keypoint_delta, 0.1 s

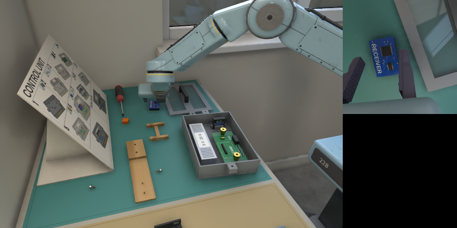R -35 459 769, -2 83 56, 100 0 3, 54. Base. Camera 495, 0 57 82, 100 -1 0

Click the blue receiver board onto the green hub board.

R500500500500500500500500500 B500500500
